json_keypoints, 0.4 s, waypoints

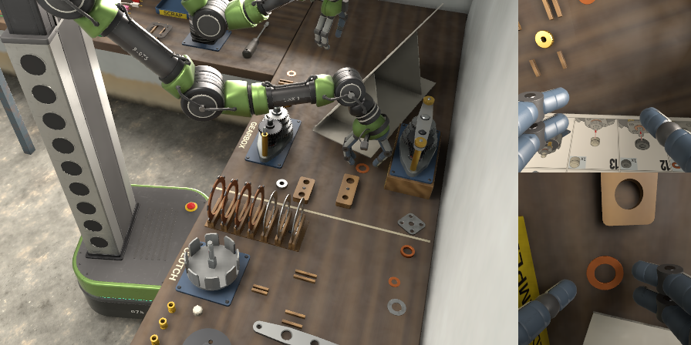R 728 -161 855, -1 0 -100, -98 18 1, 45, tips 0 -32 145, 12 30 147, -12 30 147. L 632 218 981, 0 0 -100, 58 82 0, 57, tips 0 38 146, 12 -37 146, -12 -37 146. Base. Camera 548 -1189 1863, -7 69 -72, 100 9 -1
{"right": {"points": [730.0, -160.4, 975.2, 760.3, -166.7, 854.8, 696.4, -154.8, 855.7], "thumb": [0.0, -31.7, 145.4], "index": [11.5, 30.1, 146.5], "middle": [-11.5, 30.4, 146.8]}, "left": {"points": [631.8, 218.7, 1101.2, 654.7, 249.9, 981.2, 609.9, 186.9, 981.2], "thumb": [0.0, 37.7, 145.7], "index": [11.5, -36.6, 146.3], "middle": [-11.5, -36.7, 146.3]}, "base": [0.0, 0.0, 0.000]}

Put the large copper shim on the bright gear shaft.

{"right": {"points": [729.0, -160.8, 956.1, 759.3, -167.1, 835.7, 695.5, -155.3, 836.5], "thumb": [0.0, -31.8, 145.1], "index": [11.5, 29.7, 146.9], "middle": [-11.5, 30.1, 146.6]}, "left": {"points": [631.8, 218.8, 1101.2, 654.6, 249.9, 981.2, 610.0, 187.0, 981.2], "thumb": [0.0, 37.5, 145.6], "index": [11.5, -36.7, 146.4], "middle": [-11.5, -37.6, 146.3]}, "base": [0.1, 0.0, 0.000]}
